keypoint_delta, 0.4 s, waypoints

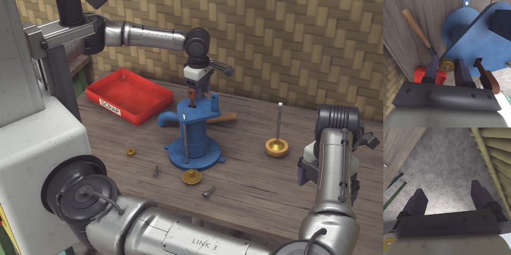R 243 726 701, 0 100 0, 61 0 -80, 94. L -9 868 1295, 1 100 0, -54 0 -84, 37. Base. Camera 1083, -3 62 79, 100 4 0

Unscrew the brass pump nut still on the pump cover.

R500500500 L500501500473499545525499454 B500500500
